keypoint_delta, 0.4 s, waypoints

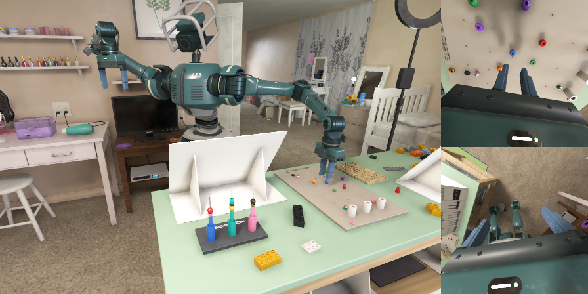R -439 101 1009, 0 100 0, -89 0 46, 110. L 428 438 868, 0 100 0, 35 0 -94, 25. Base. Camera 504, 0 35 94, 100 1 0

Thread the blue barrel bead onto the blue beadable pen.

R500500500 L518508518502499500497499498
